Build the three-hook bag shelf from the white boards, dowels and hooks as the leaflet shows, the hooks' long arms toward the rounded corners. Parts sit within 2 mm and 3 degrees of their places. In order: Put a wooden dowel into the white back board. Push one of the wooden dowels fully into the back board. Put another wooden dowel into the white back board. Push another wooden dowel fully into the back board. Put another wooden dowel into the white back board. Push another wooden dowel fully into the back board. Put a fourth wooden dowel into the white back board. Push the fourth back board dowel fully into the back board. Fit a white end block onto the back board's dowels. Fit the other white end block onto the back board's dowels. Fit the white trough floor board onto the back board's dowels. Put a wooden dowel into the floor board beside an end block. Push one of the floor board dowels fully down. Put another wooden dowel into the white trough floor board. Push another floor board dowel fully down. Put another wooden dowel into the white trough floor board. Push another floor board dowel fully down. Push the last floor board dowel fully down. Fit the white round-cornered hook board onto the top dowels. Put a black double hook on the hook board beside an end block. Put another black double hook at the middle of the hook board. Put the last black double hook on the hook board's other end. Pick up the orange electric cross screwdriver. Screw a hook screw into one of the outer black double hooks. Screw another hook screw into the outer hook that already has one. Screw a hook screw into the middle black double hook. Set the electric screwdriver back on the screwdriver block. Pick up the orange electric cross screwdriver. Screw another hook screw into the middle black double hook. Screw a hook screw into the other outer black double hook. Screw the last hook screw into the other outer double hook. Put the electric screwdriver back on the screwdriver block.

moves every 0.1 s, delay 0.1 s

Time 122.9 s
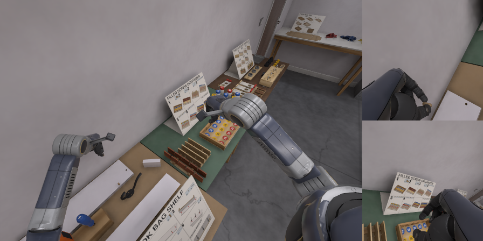C546 R531607353494597525480474594009t515530625i515564625m506544574r490540566l479540559e597609285 L417649338500600500537500407000t515463625i516443625m506456569r490459562l479460556e418628241

L509548508
L507549507
L507550507500499500500
L507550507
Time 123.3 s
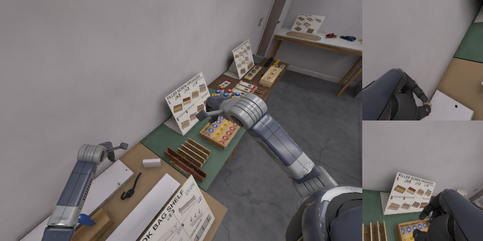C546 R531607354494597525480474594009t515530625i515564625m506544574r490540566l479540559e597609285 L421670343500600500537500407000t515463625i516443625m506456569r490459562l479460556e423631241

L507549507
L506545505
L505538504e500497510
L504528503
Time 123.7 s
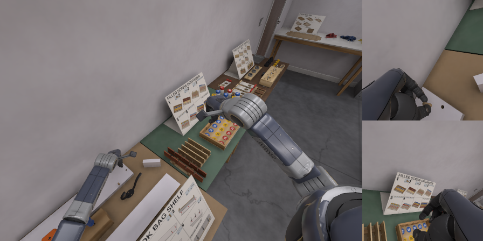C546 R531607353494597525480474594009t515530625i515564625m506544574r490540566l479540559e597609285 L424691346500600499538499407000t515463625i516443625m506456569r490459562l479460556e425631243

L502518502
L501508500
hold
hold
